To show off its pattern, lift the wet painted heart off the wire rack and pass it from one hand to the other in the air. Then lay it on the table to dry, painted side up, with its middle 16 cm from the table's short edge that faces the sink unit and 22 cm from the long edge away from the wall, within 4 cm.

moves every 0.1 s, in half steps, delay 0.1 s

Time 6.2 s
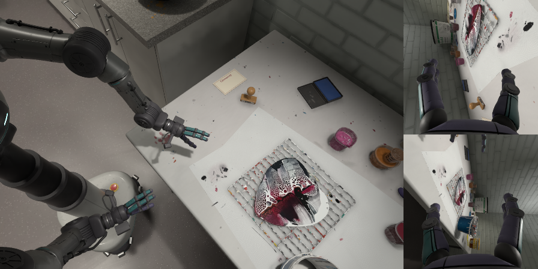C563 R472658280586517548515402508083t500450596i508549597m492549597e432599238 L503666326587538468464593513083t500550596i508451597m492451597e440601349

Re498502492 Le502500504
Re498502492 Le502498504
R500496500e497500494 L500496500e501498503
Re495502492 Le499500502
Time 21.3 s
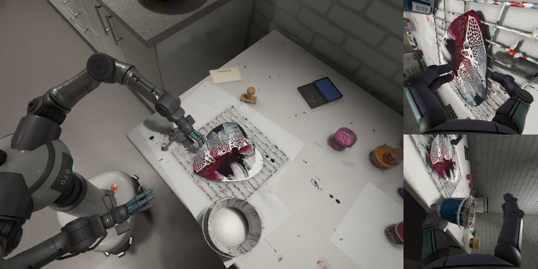C563 R472658280586517548515401508083t500450596i508549597m492549597e398619232 L503687332552572455446569549048t500531586i508472586m492472586e431646376

L518522485521512524500t500498500
L511514490514508515500
hold
hold
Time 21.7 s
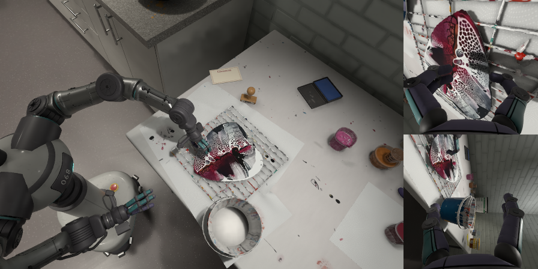C563 R472658280586517548515401508083t500450596i508549597m492549597e398619232 L506692329536585463441552562045t500529584i508473585m492473585e438651363

hold
hold
hold
L496508502
L494516503
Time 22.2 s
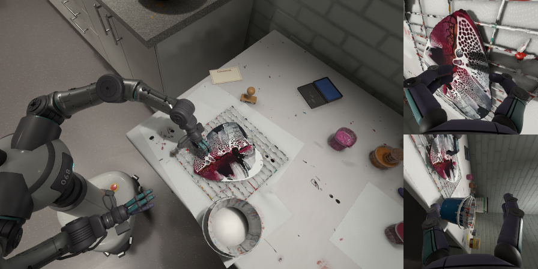C563 R472658280586517548515401508083t500450596i508549597m492549597e398619232 L506692329536586463441552562044t500528584i508473585m492473585e438651363

L496520502
L500516500
L501510498
L502502497
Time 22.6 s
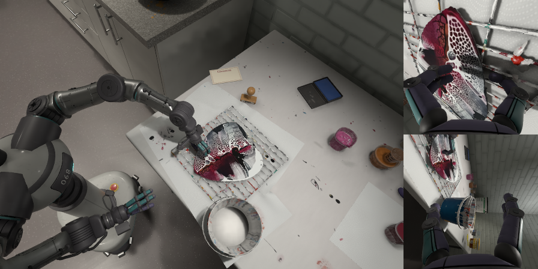C563 R472658280586517548515401508083t500450596i508549597m492549597e398619232 L505696329536586463441552562044t500528584i508473585m492473585e438652364

L503500495
L504500493
L506500494t500499500
L506500494
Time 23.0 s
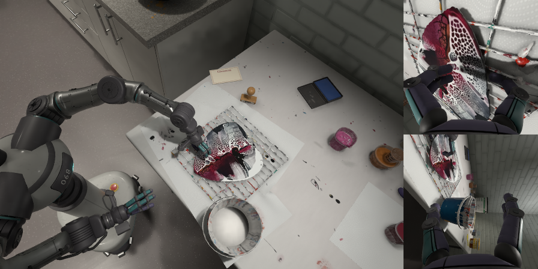C563 R472658280586517548515401508083t500450596i508549597m492549597e398619232 L506696328536586463441552562044t500529584i508473585m492473585e438653363

hold
hold
hold
L501498498494500494500
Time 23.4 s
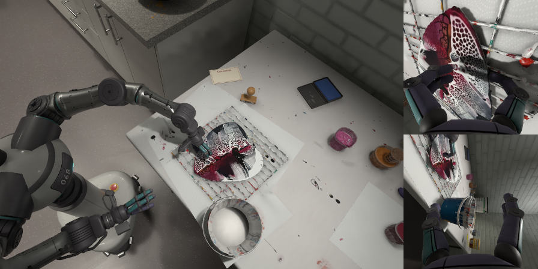C563 R472658280586517548515401508083t500450596i508549597m492549597e398619232 L506696328536586463441552562044t500528584i508473585m492473585e439654361

L500494500487500490500
L500492500487500487500
L500492500487500487500
L500492500487500487500t500498499e492506530
